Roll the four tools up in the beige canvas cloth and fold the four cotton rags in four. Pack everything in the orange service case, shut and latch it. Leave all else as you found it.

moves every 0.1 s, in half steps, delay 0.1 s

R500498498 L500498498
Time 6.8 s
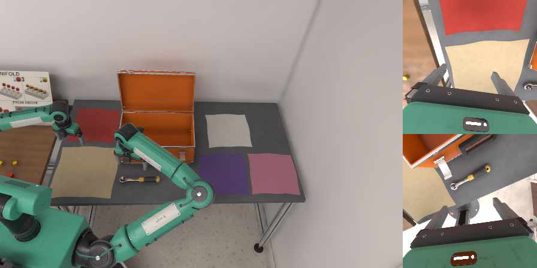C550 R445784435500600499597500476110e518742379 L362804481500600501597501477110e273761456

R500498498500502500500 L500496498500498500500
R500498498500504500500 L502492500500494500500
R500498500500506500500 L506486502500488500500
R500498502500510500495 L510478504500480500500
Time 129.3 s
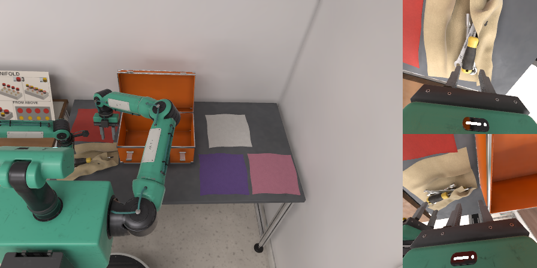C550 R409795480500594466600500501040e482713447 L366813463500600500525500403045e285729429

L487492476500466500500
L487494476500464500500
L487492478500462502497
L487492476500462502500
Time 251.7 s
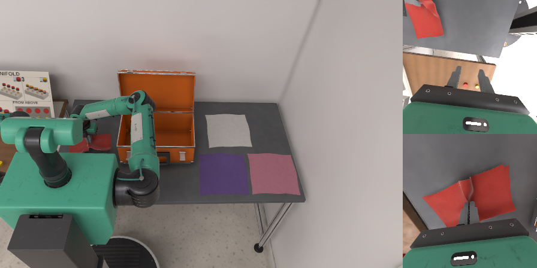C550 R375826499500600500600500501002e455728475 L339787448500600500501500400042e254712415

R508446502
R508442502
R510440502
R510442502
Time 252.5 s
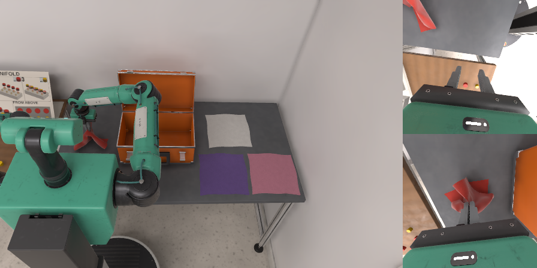C550 R379802501500600500600500501002e462713474 L339787448500600500501500400042e254712415

R508468500
R506480500
R502490498
hold
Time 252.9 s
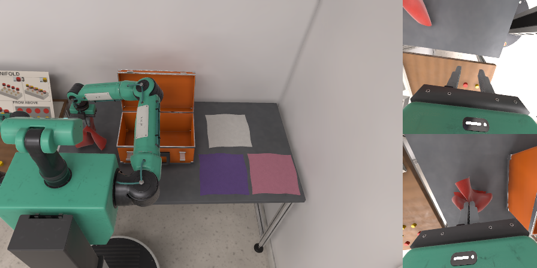C550 R380795501500600500600500501002e464709474 L339787448500600500501500400042e254712415

R502498498
hold
hold
hold
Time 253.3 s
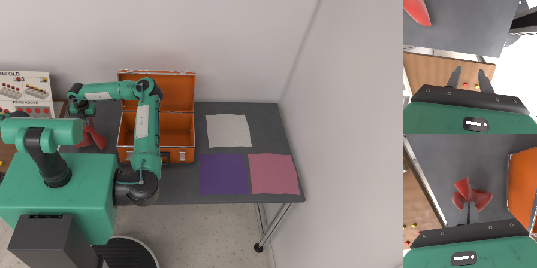C550 R380795501500600500600500501002e464709474 L339787448500600500501500400042e254712415

hold
hold
hold
hold
R502494492
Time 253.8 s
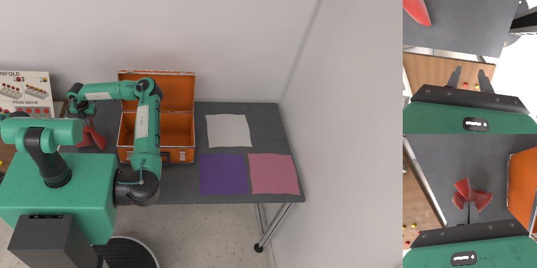C550 R380795501500600500600500501002e464709474 L339787448500600500501500400042e254712415

R502490482
R503482468
R503474454
R503468444
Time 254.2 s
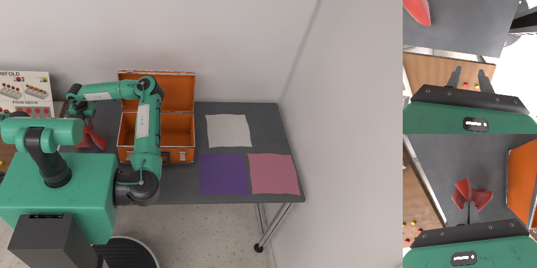C550 R380792496500600500600500501002e465707473 L339787448500600500501500400042e254712415

R501466436
R502464434e504466490
R504464434e504464488
R504464432
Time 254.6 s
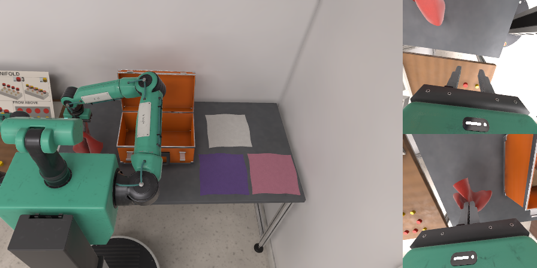C550 R380785483500600501600500501002e467700471 L339787448500600500501500400042e254712415

R504464432
R503468436
R501474438
R501482448
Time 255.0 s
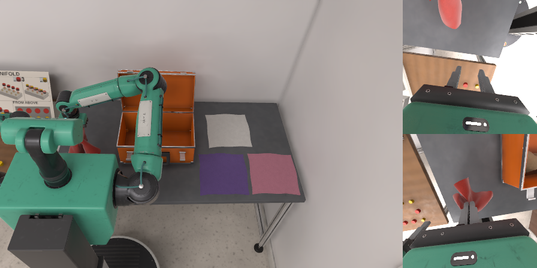C550 R380778469500600501600500500002e468692469 L339787448500600500501500400042e254712415

R501492458
R502506480e494498500
R504518502e494508504
R501528524e498522510
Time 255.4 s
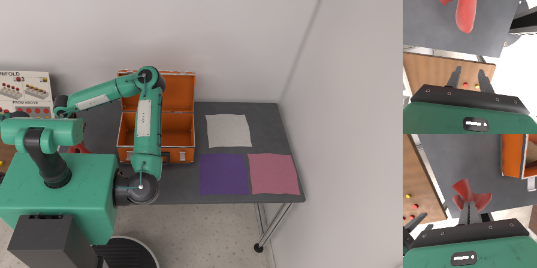C550 R380777462500600500600500501002e467690468 L339787448500600500501500400042e254712415

R501534538e498530512
R503536544e498532512
R503534544e496532512
R501534546e496532512
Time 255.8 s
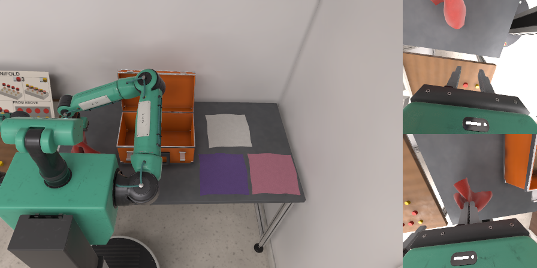C550 R380785471500600500600500501002e467695470 L339787448500600500501500400042e254712415

R501534548e494532510
R501532548
R501530548
R503528548
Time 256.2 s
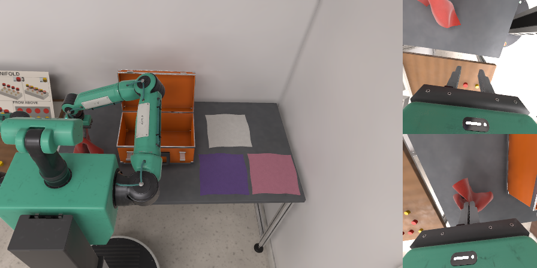C550 R380793482500600500600500501002e466702472 L339787448500600500501500400042e254712415

R503526550
R501528550
R501528550
R501528550
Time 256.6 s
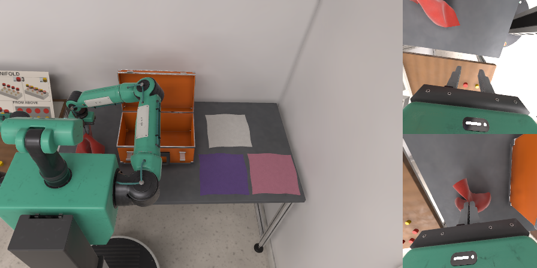C550 R380800493500600500600500501002e464709474 L339787448500600500501500400042e254712415

R503528550
R503528548
R503526548
R501524546
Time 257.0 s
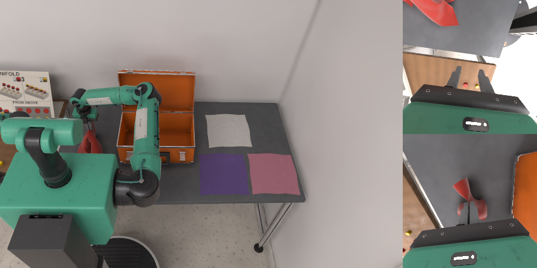C550 R380806505500600500600500501002e462716475 L339787448500600500501500400042e254712415

R501522544e476528501
R501522542e478528499
R501522544e474530499
R503522544e474536499
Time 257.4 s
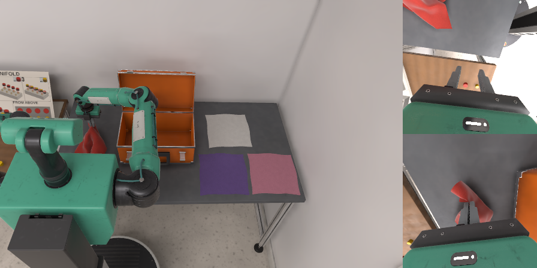C550 R379812515500600500600500501002e458722475 L339787448500600500501500400042e254712415

R503520544e472540499
R501522542e468536497
R501522542
R501518538
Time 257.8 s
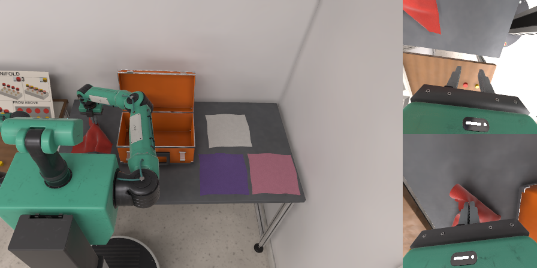C550 R379817525500600500600500501002e452730475 L339787448500600500501500400042e254712415

R503516532
R504510520
R504504512
R502500504
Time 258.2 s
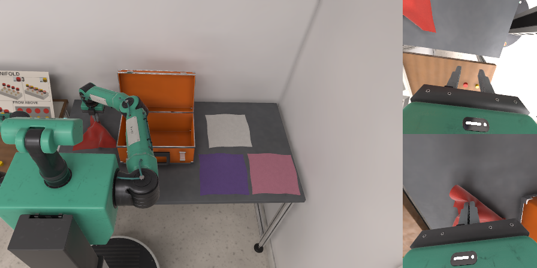C550 R379821532500600500600500501002e447735474 L339787448500600500501500400042e254712415

hold
hold
hold
L506500502500496500500
L510502506502492500500
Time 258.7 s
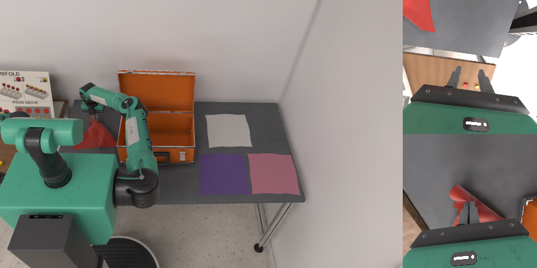C550 R379821532500600500600500501002e446736473 L339787448500600500501500400042e254712415

L516504514502486500500
L524506521504478498500
L531508529506472496500
L533508533508468496500e525492541
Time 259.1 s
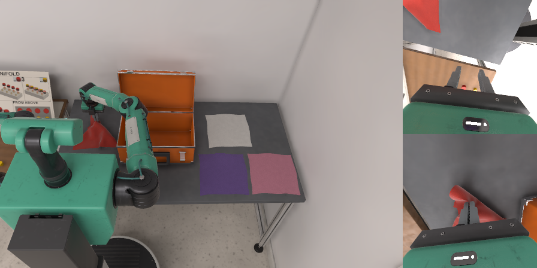C550 R379821532500600500600500501002e446736473 L343789452501600503515503401042e257711420

L535510535508466498500e529492547
L535510535506466496500e533492545
L535510535506466496500e527498541
L533510535508466496500e527502539
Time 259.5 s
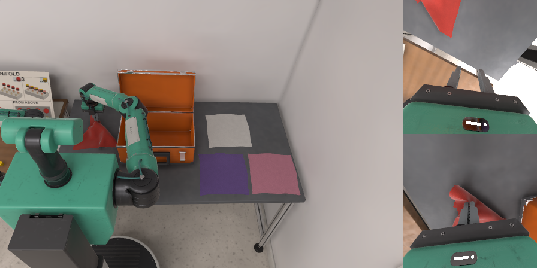C550 R379821532500600500600500501002e446736473 L350791461502600508540507409042e263709429

L533510535508466496500
L533510535508466498500
L533510533508466498500
L533510535508466496500
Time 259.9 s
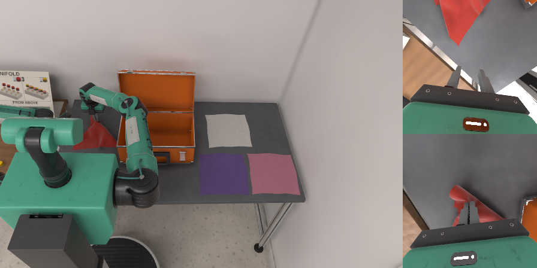C550 R379821532500600500600500501002e446736473 L357794469502599515563511423042e270710439

L533510535506466496500
L535512535506466496503
L535516535506468494500
L535520537508468494500e533510533
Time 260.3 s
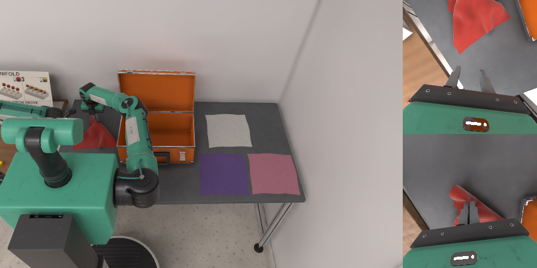C550 R379821532500600500600500501002e446736473 L364797477500598520581511442045e278712447

L535524539508466494500
L537526541506466492500
L537528541506468490500
L535530541506468490500
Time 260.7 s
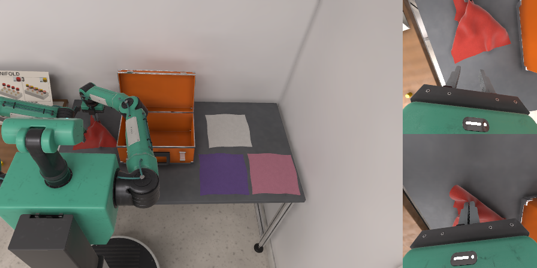C550 R379821532500600500600500501002e446736473 L372803486500597524593508465045e286715454

L535530541506466492500
L537530539506466492500
L533524533506472492500
L525518529506478494500
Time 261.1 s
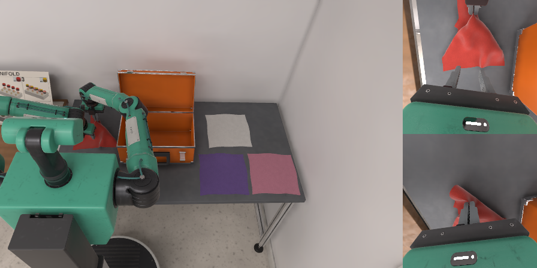C550 R379821532500600500600500501002e446736473 L380810496500596529599503490045e294723460

L518514518504484496500e522512513
L512508510502490498500
hold
hold
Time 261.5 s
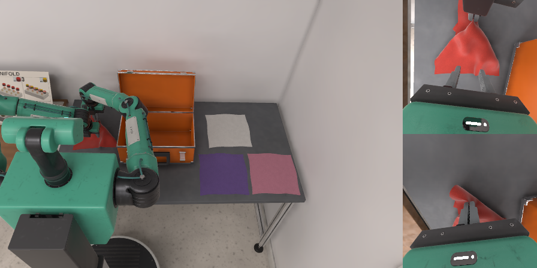C550 R379821532500600500600500501002e446736473 L383813500499595531600500501045e299726463

hold
L502504498500498500504
L502512498500496500512
L502522498500492500500
L504532500502488500507
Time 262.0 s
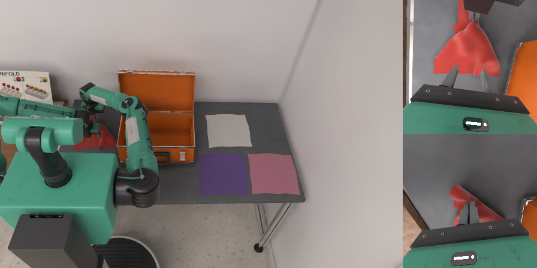C550 R379821532500600500600500501002e446736473 L383814500499595530600500502057e299727464

L504540500502486500500
L504542498500486500500
L502536498500490500500e516522506
L502530498
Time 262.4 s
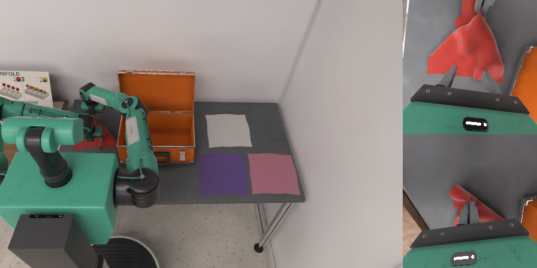C550 R379821532500600500600500501002e446736473 L383823500496595531599500512064e302733465

L502524498500498500500
L502520498500498500503
L502516498
L502512498
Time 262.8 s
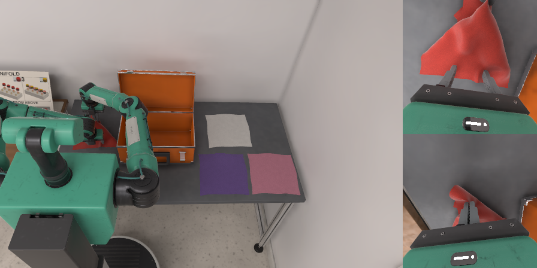C550 R379821532500600500600500501002e446736473 L383829500495595530599500515067e304737465

L500508498
L500506498500500500497
L500506498500500500496
hold
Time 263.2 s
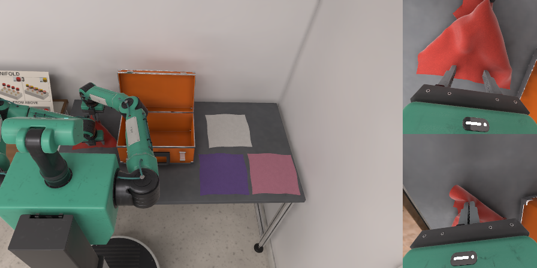C550 R379821532500600500600500501002e446736473 L383830500495595531599500515065e304738465

hold
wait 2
L500506498500500500495
hold
hold
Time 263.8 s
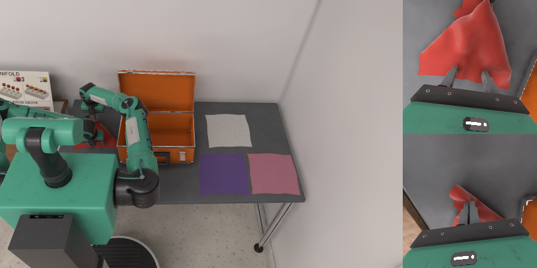C550 R379821532500600500600500501002e446736473 L383830500495595531599500515059e304738465

hold
L500506498498500500492
hold
hold
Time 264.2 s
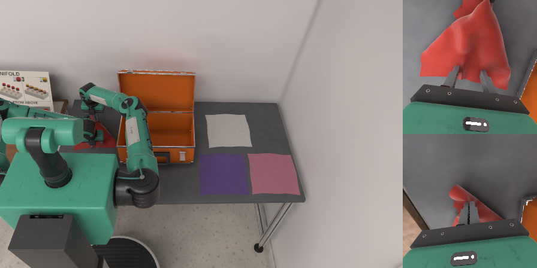C550 R379821532500600500600500501002e446736473 L383830500495595531599500515051e304738465

hold
L500506498500500500493
hold
hold
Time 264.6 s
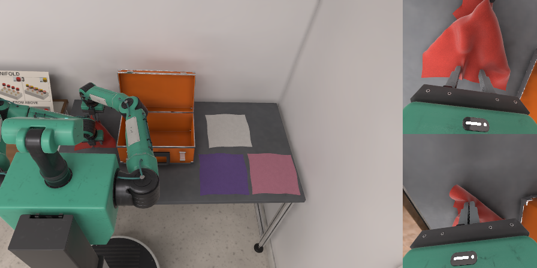C550 R379821532500600500600500501002e446736473 L383830500495595531599500515045e304738465

hold
L500506496500500500493
hold
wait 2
L500506498500500500493
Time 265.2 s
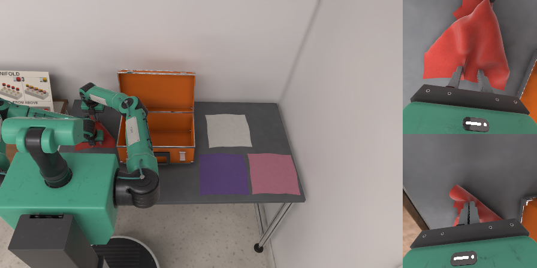C550 R379821532500600500600500501002e446736473 L383830500495595531599500515038e304738465

hold
hold
hold
L500506496498500500493
hold
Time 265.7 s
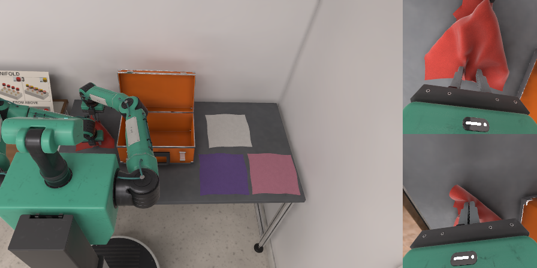C550 R379821532500600500600500501002e446736473 L383830500496595531599500515032e304738465

hold
hold
L500506498500500500493
hold
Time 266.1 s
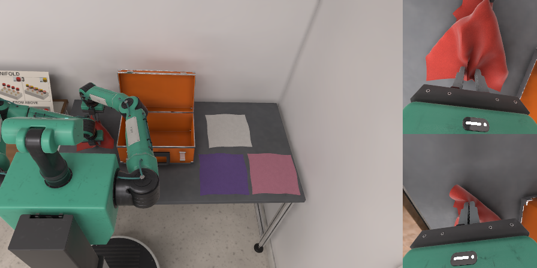C550 R379821532500600500600500501002e446736473 L383830500496595531599500515019e304738465

hold
hold
L500506498500500500493
hold
hold
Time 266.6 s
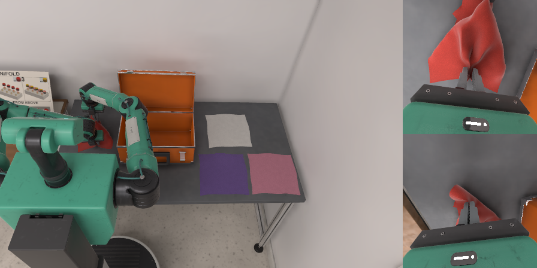C550 R379821532500600500600500501002e446736473 L383830500496595531599500514012e304738465

hold
L500506496500500502494
L500506496500500502494
hold
hold
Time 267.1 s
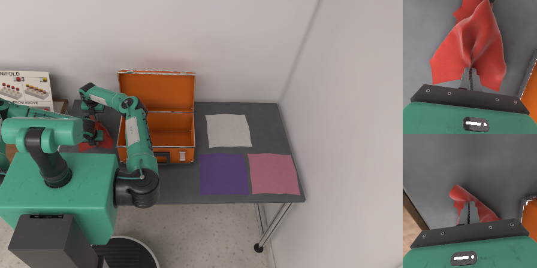C550 R379821532500600500600500501002e446736473 L383830500495595531599500514005e304738465

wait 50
R502496498 L502502496
R502494498 L502496494498500500500
R502488498 L502486492
R502482496 L502474490498500498500
R502478496 L502464488498502498500e492478498
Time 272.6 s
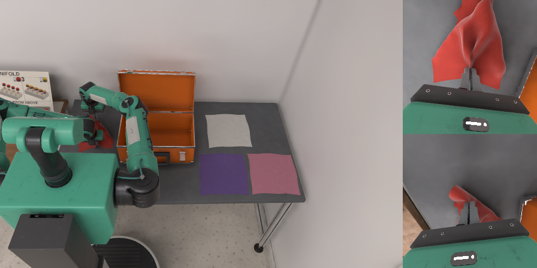C550 R379819533500600500600500501002e446735474 L383829499495595530599500514004e304737465

R502476496 L502458488498502500500e498474500
R502476498 L502458488498502500500e498472500
R504476498 L502460488498502500500e494478498
R504476496 L502458486498502500500
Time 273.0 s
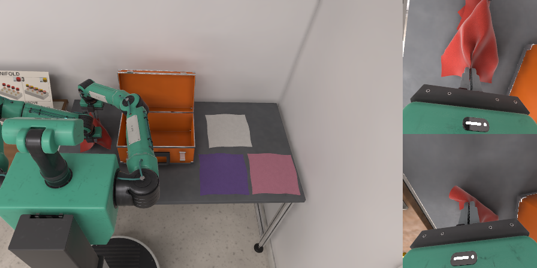C550 R379815533500600500600500501002e447732474 L383820497497596529599500513004e302731465

R502476496 L500458488498504500500
R502476496500502500500 L496460488498506500500
R504472496500506500500 L492460488498510500500
R506470494500508500500 L486458488500514500500
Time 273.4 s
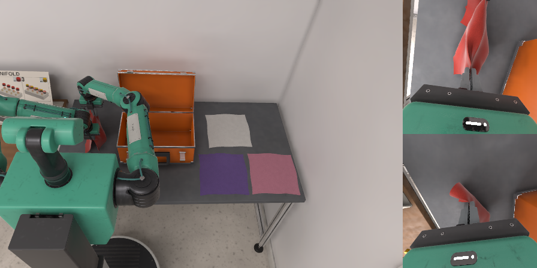C550 R379810532500600500600500500002e448729474 L383811495498596528600500509004e299727463

R506468494500510500500 L480458488500518500500e470472481
R506466492500514500500 L478460487498522500500e468470479
R508468492500516500500 L476462489498524502500
R510474494500518500500 L474468493498526500500
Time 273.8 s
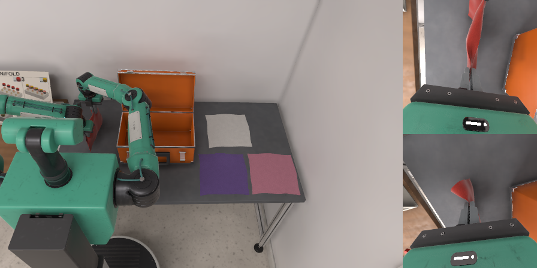C550 R380803531500600500600500490002e451724474 L378802493502596527600500494004e292720459

R510480494500522502500 L472476495498528500500
R508484494500526502500 L470484499500530500500
R508490492500530500500 L470490501500530500500
R510492492500532500500 L468494505498530502500
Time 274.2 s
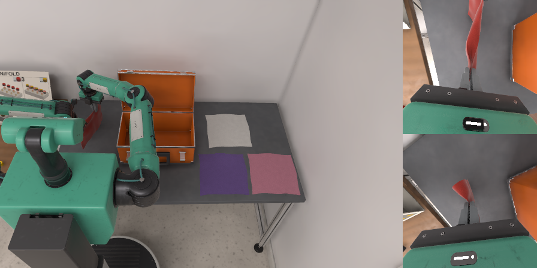C550 R382799530500600500596500473002e453721475 L371798493508596525596500473004e283718453

R510494492500532500500 L468494507498532502500
R512496494500532500500 L470496511498532500500e471500475
R510498492500532500500 L470496511500532500500e480496480
R510498492500532500500 L472496515500532502500e482502484
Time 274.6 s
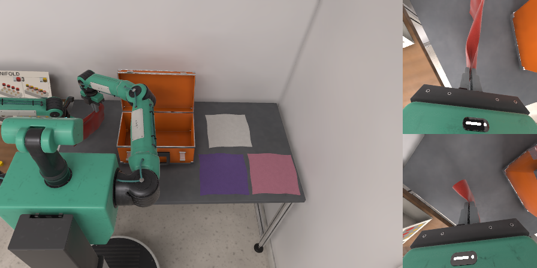C550 R384799529500600500587500450002e456719475 L364797495513597521587499450004e276718447

R510496492500532500500 L474498517498532502500e488508490
R510496492500532500500 L476500519498532500500e488504490
R510498492500532500500 L477498521500532500500e490506492
R510498492500532500500 L479498524500532502500
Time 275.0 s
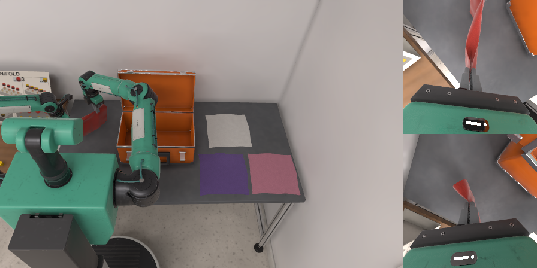C550 R385799528500600500572500430002e458717475 L358797500517597517572499431004e272718443

R510498492500532500500 L481498526500532502500
R510498492500532500500 L483498528500532502500
R510498492500532500500 L485498530500532502500
R510498490500532500500 L487498530500534502500
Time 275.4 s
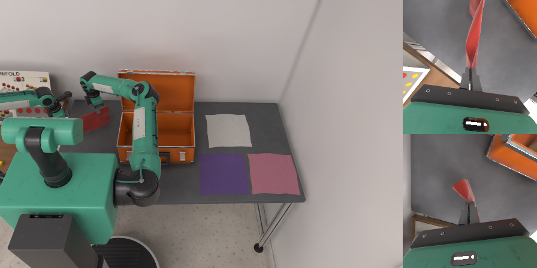C550 R387798527500600499552499415002e459715475 L353797506520597512553500415004e272720443

R510498490500532500500e502492498 L489498530500532502500
R510498492502532500500e500490498 L493498532500532502500
R510500492500530500500e500494498 L497498534500532500500
R510500492500532500500e502496498 L499500536502532500500
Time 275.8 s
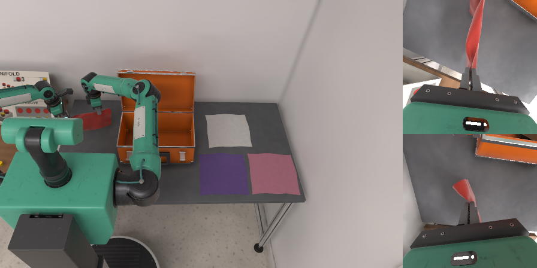C550 R388799525500600500530500405002e461712474 L351797513521598506530499405004e274721445

R510500494500532500500 L501500534502530502500
R508500492500528500500 L499500530500528502500
R508500492500522500500 L501498526500524502500e526502521
R506498494500516500500 L502498518502516502500
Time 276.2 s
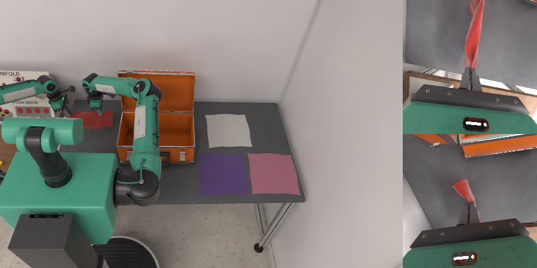C550 R390799524500600500508500400002e462711474 L351798521521598501508499400004e279724450

R504498494500510500500 L502496510502510500500
L500498502
hold
hold
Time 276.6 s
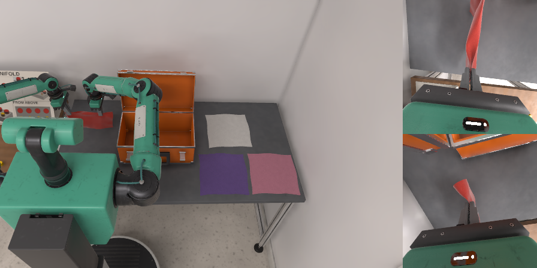C550 R390799524500600500501500400002e462710474 L351798523521598500501500400004e281724452

R504498498
hold
hold
hold
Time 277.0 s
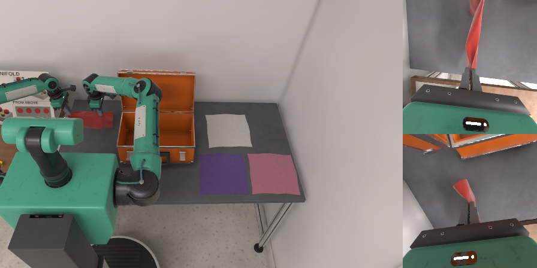C550 R391799524500600500501500400002e462710474 L351798523521598500501500400004e281724452

hold
hold
hold
hold
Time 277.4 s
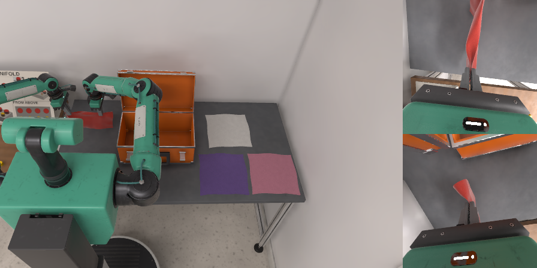C550 R391799524500600500501500400002e462710474 L351798523521598500501500400004e281724452

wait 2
R506500498 L504498498
R510500498 L508500498
R516504498 L514504498
R520506498 L520506498
